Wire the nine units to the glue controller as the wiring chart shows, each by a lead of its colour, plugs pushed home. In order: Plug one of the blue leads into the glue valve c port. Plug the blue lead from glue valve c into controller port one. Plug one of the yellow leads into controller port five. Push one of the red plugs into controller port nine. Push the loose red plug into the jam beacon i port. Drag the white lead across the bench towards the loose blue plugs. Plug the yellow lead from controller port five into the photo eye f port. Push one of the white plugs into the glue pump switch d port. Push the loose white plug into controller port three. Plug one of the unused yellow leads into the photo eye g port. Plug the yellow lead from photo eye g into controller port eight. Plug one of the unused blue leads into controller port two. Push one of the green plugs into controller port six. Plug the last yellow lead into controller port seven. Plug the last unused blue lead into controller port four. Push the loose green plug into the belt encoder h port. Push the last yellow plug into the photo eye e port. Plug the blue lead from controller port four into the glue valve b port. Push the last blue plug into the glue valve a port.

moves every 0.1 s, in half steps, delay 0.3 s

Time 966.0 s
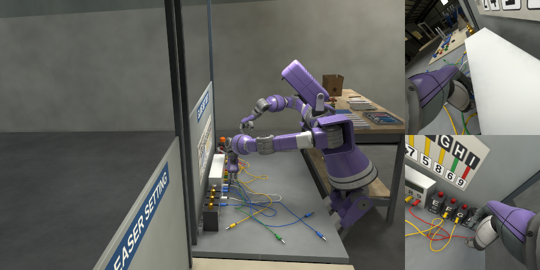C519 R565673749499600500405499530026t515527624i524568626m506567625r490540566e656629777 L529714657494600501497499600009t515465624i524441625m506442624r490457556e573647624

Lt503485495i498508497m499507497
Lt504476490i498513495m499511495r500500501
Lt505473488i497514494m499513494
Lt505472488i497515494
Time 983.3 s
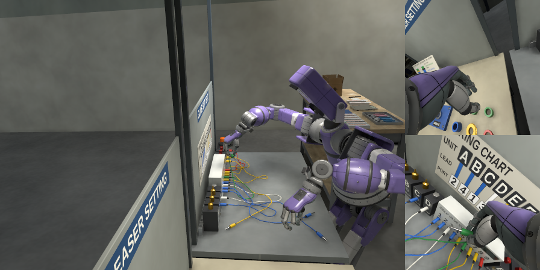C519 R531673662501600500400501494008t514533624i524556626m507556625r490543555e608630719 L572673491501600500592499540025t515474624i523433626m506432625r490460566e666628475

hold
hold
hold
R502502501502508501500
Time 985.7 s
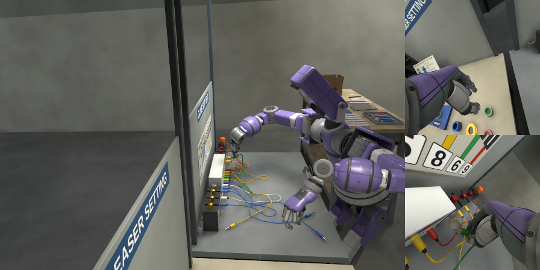C519 R543694708518597515486487598008t514533624i524556626m507556625r490543555e600633715 L573673491500600500592500540025t515474624i523433626m506432625r490460566e667628475

R525526624493522518500
R527528631494520519500
R522528625494518519500
R514530607496512517500
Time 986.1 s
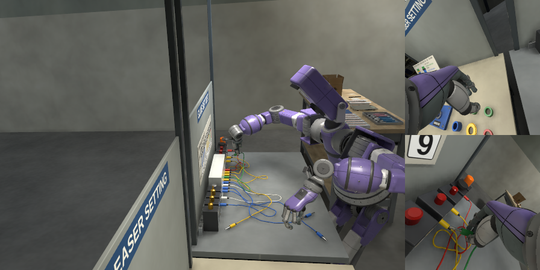C519 R548700732512599507509491599008t514533624i524556626m507556625r490543555e611634720 L573673491500600500592500540025t515474624i523433626m506432625r490460566e667628475

R504534582498508514500
R490534549499504510500
R480530520
R482524508
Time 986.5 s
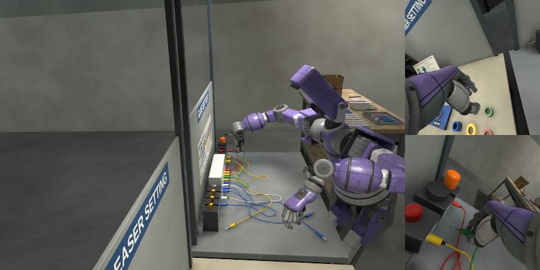C519 R552706759500600501523499597008t514533624i524556626m507556625r490543555e617634722 L573673491500600500592500540025t515474624i523433626m506432625r490460566e667628475

R487514502502500501500
hold
R498502499
hold
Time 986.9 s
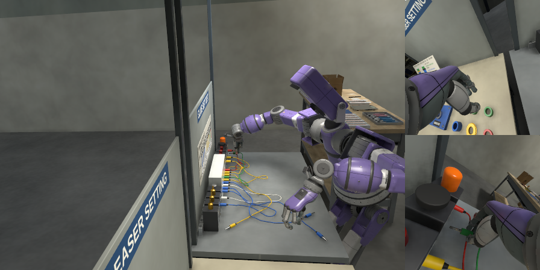C519 R549713766496600501525500597008t514533624i524556626m507556625r490543555e612636720 L573673491500600500592500540025t515474624i523433626m506432625r490460566e667628475

hold
hold
R497500497499504502500
R495500496500508503500
R494500498500510503500
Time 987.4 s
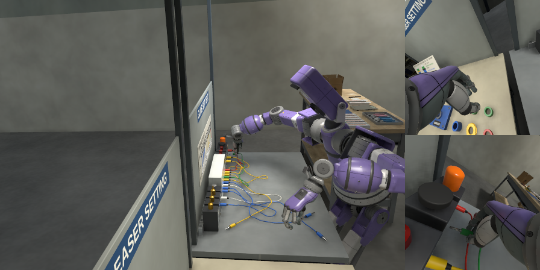C519 R549713766496600501525500597008t514533624i524556626m507556625r490543555e611636720 L573673491500600500592500540025t515474624i523433626m506432625r490460566e667628475

R494500498500508503500
R491500498499504502500
R490500499
R490500502
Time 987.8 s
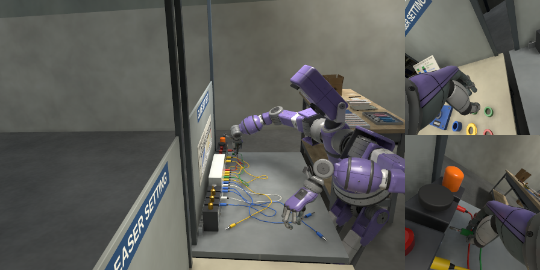C519 R548713766494600501530500595008t514533624i524556626m507556625r490543555e610636719 L573673491500600500592500540025t515474624i523433626m506432625r490460566e667628475

R490500502
R489500501
R489500501
R489500501
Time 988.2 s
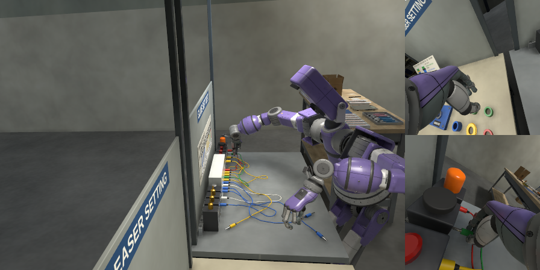C519 R546713766493600501532501595008t514533624i524556626m507556625r490543555e608637718 L573673491500600500592500540025t515474624i523433626m506432625r490460566e667628475

R489500501
R487500500
R484500500
hold
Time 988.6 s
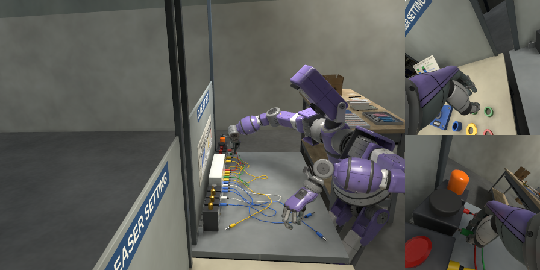C519 R544713766494600501532501595008t514533624i524556626m507556625r490543555e605637717 L573673491500600500592500540025t515474624i523433626m506432625r490460566e667628475

hold
hold
Rt502519494i498490496m499492496r500500501
Rt504528488i497485493m498488493
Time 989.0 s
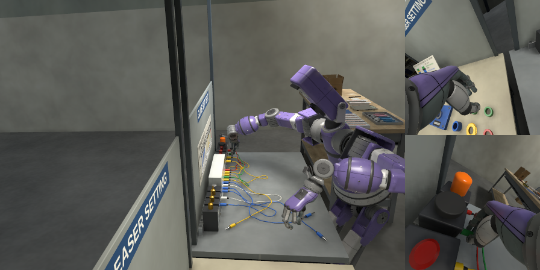C519 R542714766494600501532501595008t514533624i524556626m507556625r490543555e603638716 L573673491500600500592500540025t515474624i523433626m506432625r490460566e667628475

Rt504531487i496483493m498486493
R494500500t505532486m499485492
R494500500
R493500499i498482492
R489498498
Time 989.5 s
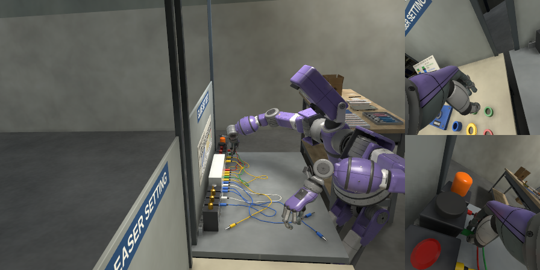C519 R542713766494600501532501595007t513534624i523556626m504556625r490543556e603638716 L573673491500600500592500540025t515474624i523433626m506432625r490460566e667628475

R484498497
R480500496
R477500496
R473500495
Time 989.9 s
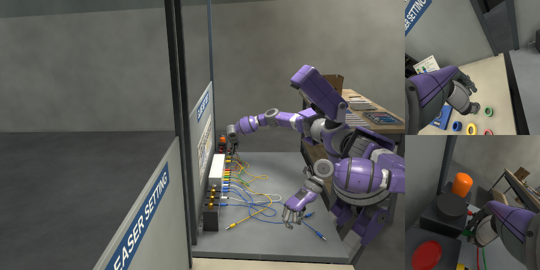C519 R542713767494600501532501595006t512534624i527554626m506556625r490543556e602638715 L574673491500600500592500540025t515474624i523433626m506432625r490460566e667628475

R470500495
R467500495t508532486i493486494m500484492
R466500494
R464500493
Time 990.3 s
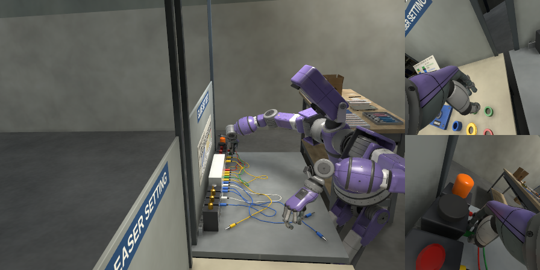C519 R541713767495600501533500594005t510534624i527553625m505556625r490543556e600639714 L574673491500600500592500540025t515474624i523433626m506432625r490460566e667628475

Rt510525490i497487494
R487510494
R491510495
R497512495t509515494i499492497m498487494
